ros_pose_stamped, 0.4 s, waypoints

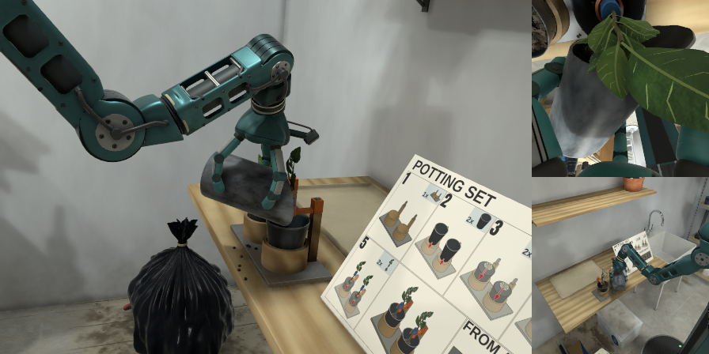R 527 -102 1048, -20 5 -98, -88 -45 16, 102, tips 0 -74 150, 47 27 153, -44 25 153. Base. Camera -69 -717 1367, 68 66 -32, 71 -70 7
pose: {position: {x: 0.5269, y: -0.1024, z: 1.0482}, orientation: {x: 0.845, y: -0.525, z: -0.096, w: 0.033}}
gripper: {position: 0.1025}
thumb: {thumb_x: 0.0000, thumb_y: -0.0739, thumb_z: 0.1502}
index: {index_x: 0.0466, index_y: 0.0269, index_z: 0.1528}
middle: {middle_x: -0.0441, middle_y: 0.0255, middle_z: 0.1533}
base: {forward: 0.0000, left: 0.0000, turn_left: 0.000}

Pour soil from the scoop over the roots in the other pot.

pose: {position: {x: 0.5350, y: -0.0895, z: 1.0495}, orientation: {x: 0.797, y: -0.598, z: -0.089, w: 0.006}}
gripper: {position: 0.0874}
thumb: {thumb_x: 0.0000, thumb_y: -0.0474, thumb_z: 0.1522}
index: {index_x: 0.0338, index_y: 0.0192, index_z: 0.1512}
middle: {middle_x: -0.0338, middle_y: 0.0191, middle_z: 0.1513}
